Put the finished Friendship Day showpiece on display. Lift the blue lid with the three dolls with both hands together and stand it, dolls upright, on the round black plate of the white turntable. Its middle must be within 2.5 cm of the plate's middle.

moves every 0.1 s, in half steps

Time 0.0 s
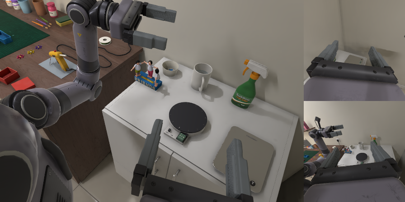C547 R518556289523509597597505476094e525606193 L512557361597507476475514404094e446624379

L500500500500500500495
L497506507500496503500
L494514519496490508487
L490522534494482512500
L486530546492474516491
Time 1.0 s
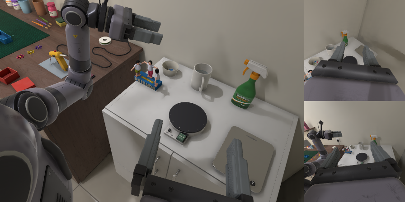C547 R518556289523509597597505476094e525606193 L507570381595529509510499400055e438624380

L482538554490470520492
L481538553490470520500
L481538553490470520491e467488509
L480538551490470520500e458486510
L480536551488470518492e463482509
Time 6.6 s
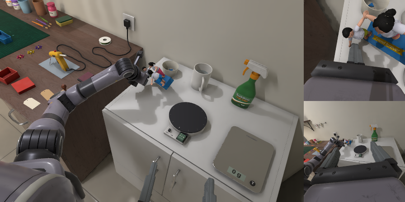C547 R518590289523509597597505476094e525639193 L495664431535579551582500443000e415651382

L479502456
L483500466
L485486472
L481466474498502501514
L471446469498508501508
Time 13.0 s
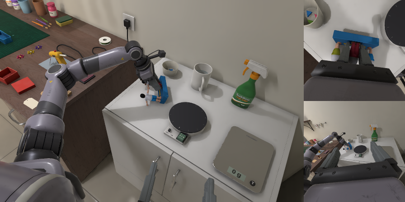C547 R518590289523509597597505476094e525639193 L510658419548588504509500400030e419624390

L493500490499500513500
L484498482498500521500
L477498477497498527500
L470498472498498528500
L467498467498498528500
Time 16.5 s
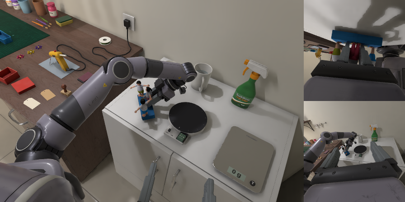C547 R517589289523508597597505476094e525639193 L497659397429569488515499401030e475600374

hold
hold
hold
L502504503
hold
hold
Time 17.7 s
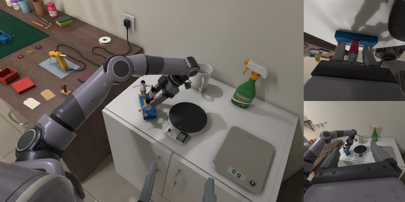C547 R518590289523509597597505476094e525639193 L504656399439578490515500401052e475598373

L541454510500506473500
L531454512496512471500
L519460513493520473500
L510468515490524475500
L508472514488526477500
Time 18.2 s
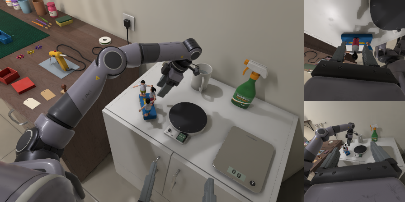C547 R518590289523509597597505476094e525639193 L511646402458591493501493400052e470591373

L505474514487526478500
L504474512487526478500
L500476514488526477500
L499478516488524477503
L494480516488524477500
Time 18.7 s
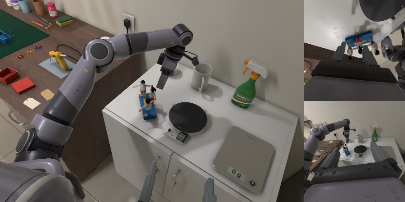C547 R518590289523509597597505476094e525639193 L512639405477597490476485404052e461589377

L491482519489524474507
L485488523489522474500
L478492528489522474506
L474496533490520473500
L472496533489520471505
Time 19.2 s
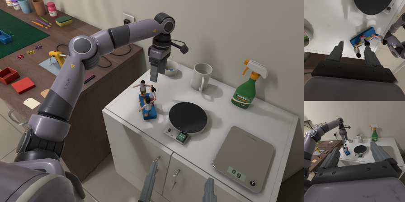C547 R518590289523509597597505476094e525639193 L508636412498599483453484413064e448591383

L472498533489520471500
L470498534489520471505
L470498534489520471500
L469496532490520473505
L470496531490518473500
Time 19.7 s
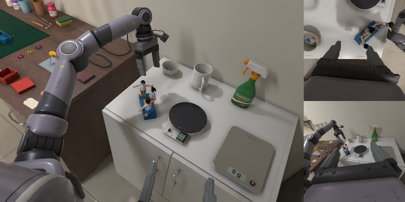C547 R518590289523509597597505476094e525639193 L500636420520594472434492425079e437598388

L472496530490518473503
L474496526491516477500
L480498520493512483500
L490498510496508491500
L498500504
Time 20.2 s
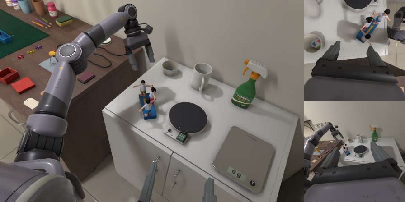C547 R518590289523509597597505476094e525639193 L494635426533587462425500434082e436601389

hold
hold
L501512494501508502500
L502524489501516502500
L500536483500526500500
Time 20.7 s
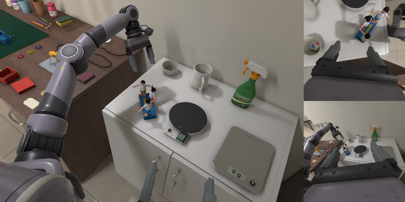C547 R518590289523509597597505476094e525639193 L494637425530587461421500439082e437602389

L499544481500532500500
L499548478500536500500
L501548477500536500500
L501550474498536501500
L501556474498534501500
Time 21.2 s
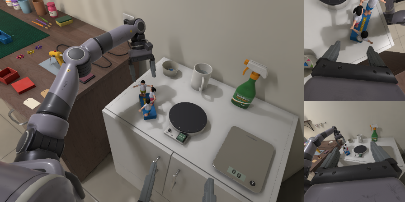C547 R518590289523509597597505476094e525639193 L494649419516587453406500467082e440605389

L504560470500526500500
L504562468500516500500
L504556470500508500500
L503546473
L503534480
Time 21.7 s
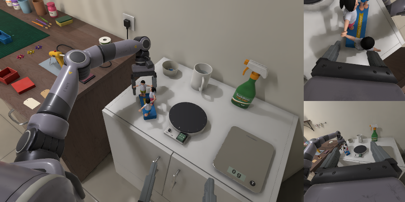C547 R518590289523509597597505476094e525639193 L495664412509587451402499481082e438609390

L504522488
L501512494
hold
hold
hold
L500498500500500500460
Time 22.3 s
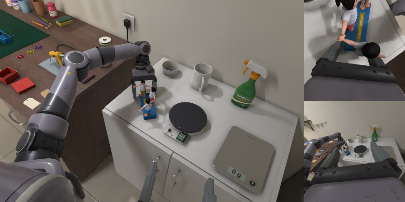C547 R518590289523509597597505476094e525639193 L495667410509587451402500480082e436610390

L500498500500500500460
L500500500500500500460
L500500500500500500460
L500500500500500500490
L500500500500500500490
L500500500500500500490
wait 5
R496522512500496500500 L501502492
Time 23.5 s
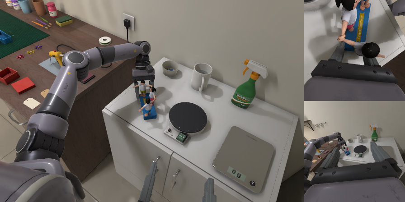C547 R518590289523509597597505476094e525639193 L495667410509587451402500480056e436610390

R491546526497494500497 L503502483
R487572541496490498500 L505504477498502501500
R486586549496488498495 L506504471498504501500
R486596552494486499500 L507504465498504501500
R482596554494486499497 L506504464500504500500
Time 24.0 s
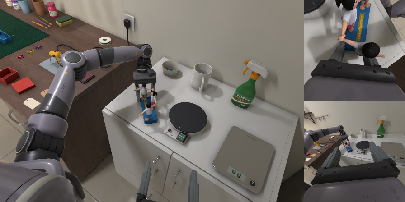C547 R515608300515512598599503485089e520651195 L497667404508587451402499482056e434610391

R484596553494486499500 L504504465500504500500
R484596553494486499500 L506504467498504501500
R484598553494486499500 L507504465498504501500
R484596553496486498496 L507504465498504501500
R484596553495486496500e485518513 L504504465500504500500
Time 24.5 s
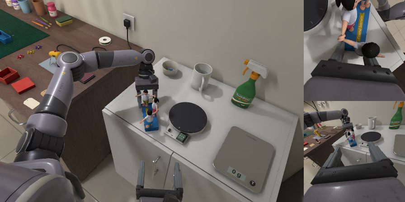C547 R510634314503516599600502497084e514662198 L499667395507587450401500486056e432611391

R484596553493488497500e490510517 L504504465500504500500
R483592556494488499500 L507504465498506501500
R484588560494488499500 L507506465
R487572568497490500500 L506506464498504501500
R488554573497494500500 L504506465498504501500
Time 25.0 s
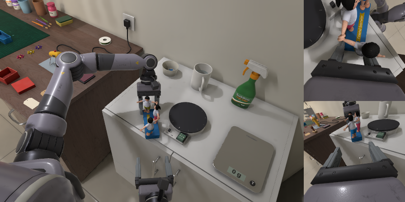C547 R507657330493520598600500508084e511663206 L501667386505587450401500490056e431611391

R491534563 L505506472500504500500
R494516546 L504506478
R500506524
L499506496
L499506498
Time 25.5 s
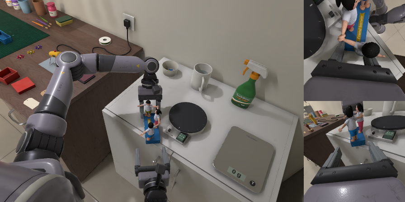C547 R505662340492521597600500509084e509662216 L502667381504587450400500492056e431610391

R500498500
Re507492500
Re513482498
Re518476497
R501502502
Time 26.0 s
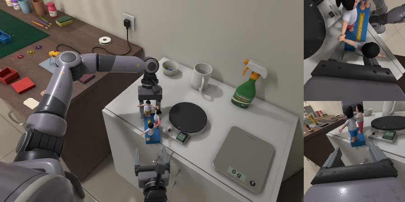C547 R505662340492521598600500508084e512659215 L502667381504587450400500491056e431610391

R504504512500498500500
R506504523
R508504536
R510506545
R505508548
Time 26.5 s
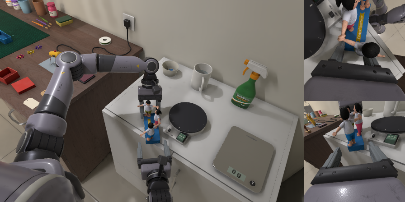C547 R507663348491520597600500509084e513653222 L502667381504587450400500491056e431610391

R501508543
R500508532
R501506522
R501502512
hold
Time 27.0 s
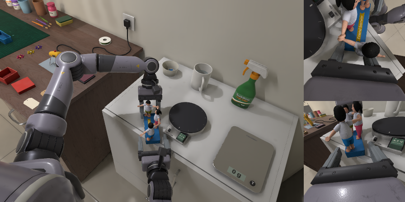C547 R507664355491520598600500509084e511648229 L502667381504587450400500491056e431610391

hold
R500502500499498498460
R500500500500498500460
R500500500500500500460
hold
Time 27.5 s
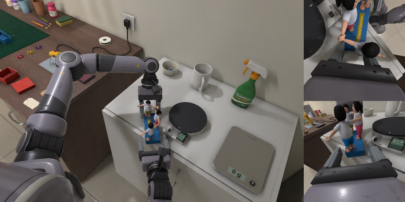C547 R507664355491521597600500509064e511648230 L502667381504587450400500491056e431610391

R500500500498500501460
R500500500498500501460
R500500500500500500490
R500500500500500500490
R500500500500500500490
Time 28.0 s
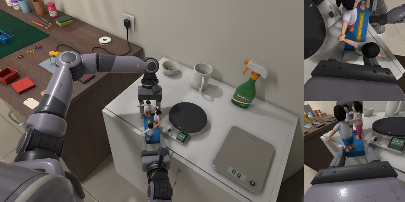C547 R507664355491521597600499509055e511648229 L502667381504587450400500492056e431610391

hold
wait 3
R501488502 L500492500
R503472500 L503476500
R504454499 L504458499
R508448497500502500500 L509450499
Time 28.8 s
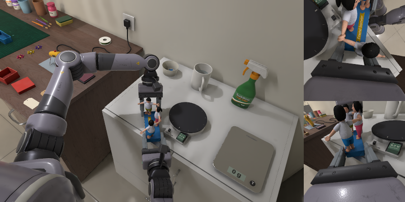C547 R508659355491521597600500509055e512646229 L503662381504586450400500491056e431609391

R518452497502504499500 L520454498503502500500
R531458495503506500500 L537462496503504500500
R544472493503508500500 L553476494501506502500
R553484492502510499500 L561488493501508502500e576468483
R557494491502510499500 L567498491501510502500
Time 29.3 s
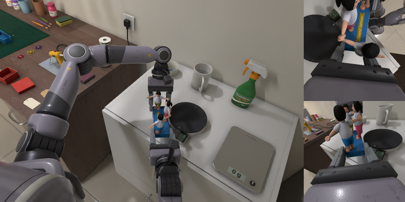C547 R517650353496521598600500504055e515642228 L513653380501586450400500497055e444600388

R560498491502510499500e509488491 L570504492501510502500
R563500492502512499500e508486494 L573504489503510500500e594480463
R563500492500512497500e505492497 L575504491503510500500e596490456
R562502498500510497500 L574508494503510500500e597508450
R558508503502508499500 L566516500501508502500e599516442
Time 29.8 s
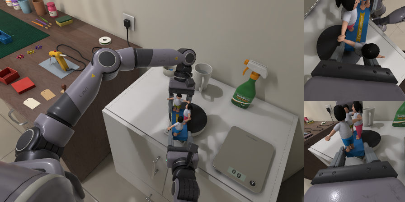C547 R533650351506522597600500494055e516640227 L532653378496586450400500507055e468598378

R539510509 L541522503501504504500e585506440
R521506512 L523516508501500502500e564494445
R508500514 L511506512504500499500e538492461
R501498509 Le518494480
L501502502
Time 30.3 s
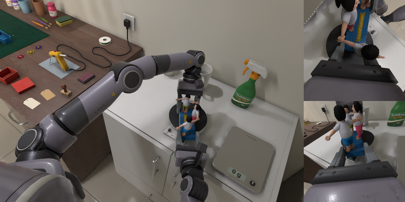C547 R539653352508522597600500492055e513642230 L539656380496586450400500509055e483599366

hold
R497498502502500499508 L499502498501498502508
hold
Re504488499
Re507482500
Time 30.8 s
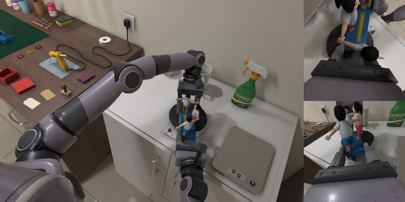C547 R539652352508521597600500491056e514641230 L539656380496587451400500509056e483599366

R497504502 L497502500
R495508503e500496503 L496508501
R495512503e497502507 L496512501
R497512502e496504505 L496512501
R497510502499498498526e495506503 L496508501
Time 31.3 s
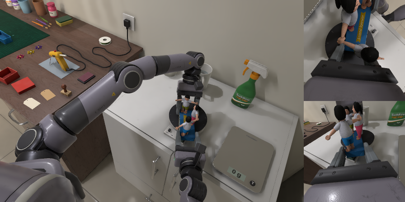C547 R539654353509520598600500491056e514640230 L539657380496587451400500509056e482599367

R497508502499498498500e497504502 L496508501
hold
R497504502
L497506502501500502508
hold
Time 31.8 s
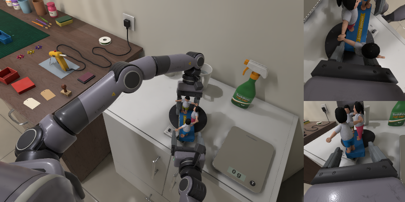C547 R539655353508521598600499492082e513640231 L539658380496587451400500509056e482599367

hold
hold
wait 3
R500498483 L494504512503494500500
R499494464 L491502521503486500500
R496492449 L486500529503480500500
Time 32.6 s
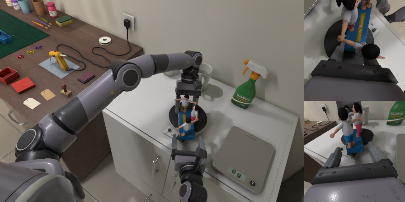C547 R539654348508521598600499492082e517638226 L538658382499587451400500503056e481598368

R489492447e541402447 L488500531504480499500
R488492435e535364456 L490498531504478499500
R490490421498500501500e521368453 L496498532503474498500e489488508
R485490413e513400442 L500500532502472499500e482498513
R481488408498500501500e508426433 L505500528503472500500e483504514
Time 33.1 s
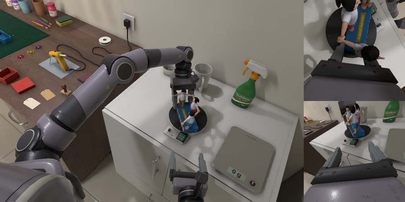C547 R536651331508520598600499492082e524610213 L536658390508588454401500483056e476596371

R478486415498500501500 L509500526503474500500
R479488426 L511500519503480500500
R486492449 L509502513502486499500
R491496477
hold
